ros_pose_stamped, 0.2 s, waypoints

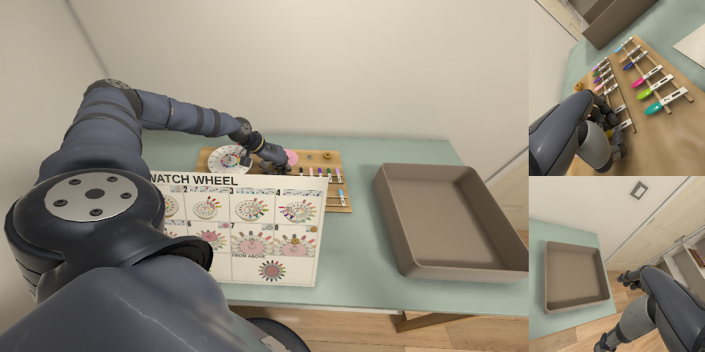R 475 -183 417, 0 0 -100, 100 0 0, 96, tips 15 -12 123, 21 106 124, 4 106 125, -13 107 122, -28 104 102. L 508 367 13, 3 -2 -100, -68 73 -4, 3, tips 17 -34 106, 18 -61 108, 6 -43 74, -10 -40 66, -22 -39 59. Base. Head 43 51. Camera 106 51 646, 46 42 -78, 68 -74 0
right_pose: {position: {x: 0.4750, y: -0.1828, z: 0.4169}, orientation: {x: -0.708, y: -0.707, z: 0.000, w: 0.000}}
right_gripper: {position: 0.0960}
right_thumb: {thumb_x: 0.0149, thumb_y: -0.0120, thumb_z: 0.1231}
right_index: {index_x: 0.0211, index_y: 0.1056, index_z: 0.1242}
right_middle: {middle_x: 0.0039, middle_y: 0.1063, middle_z: 0.1253}
right_ring: {ring_x: -0.0126, ring_y: 0.1067, ring_z: 0.1216}
right_little: {little_x: -0.0281, little_y: 0.1044, little_z: 0.1022}
left_pose: {position: {x: 0.5080, y: 0.3666, z: 0.0132}, orientation: {x: -0.367, y: 0.930, z: -0.016, w: 0.008}}
left_gripper: {position: 0.0031}
left_thumb: {thumb_x: 0.0169, thumb_y: -0.0339, thumb_z: 0.1063}
left_index: {index_x: 0.0179, index_y: -0.0608, index_z: 0.1084}
left_middle: {middle_x: 0.0061, middle_y: -0.0432, middle_z: 0.0736}
left_ring: {ring_x: -0.0097, ring_y: -0.0400, ring_z: 0.0657}
left_little: {little_x: -0.0217, little_y: -0.0394, little_z: 0.0594}
base: {forward: 0.0000, left: 0.0000, turn_left: 0.000}
head: {pan: 0.742, tilt: 0.897}

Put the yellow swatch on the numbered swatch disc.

right_pose: {position: {x: 0.4748, y: -0.1828, z: 0.4170}, orientation: {x: -0.708, y: -0.707, z: 0.000, w: 0.000}}
left_pose: {position: {x: 0.5078, y: 0.3663, z: 0.0136}, orientation: {x: -0.367, y: 0.930, z: -0.016, w: 0.008}}
left_gripper: {position: 0.0024}
left_thumb: {thumb_x: 0.0174, thumb_y: -0.0354, thumb_z: 0.1063}
left_index: {index_x: 0.0183, index_y: -0.0582, index_z: 0.1079}
left_middle: {middle_x: 0.0061, middle_y: -0.0434, middle_z: 0.0735}
left_ring: {ring_x: -0.0097, ring_y: -0.0405, ring_z: 0.0652}
left_little: {little_x: -0.0214, little_y: -0.0394, little_z: 0.0587}
head: {pan: 0.740, tilt: 0.896}
